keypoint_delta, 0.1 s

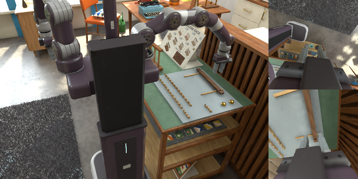R 542 772 1173, -2 100 0, 95 2 30, 36. L -479 609 1092, 0 100 0, -44 0 90, 34. Base. Camera 908, 0 62 79, 100 1 0

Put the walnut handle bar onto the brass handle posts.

R499500500501500500501499500 L499500500500501500500501500 B500500500
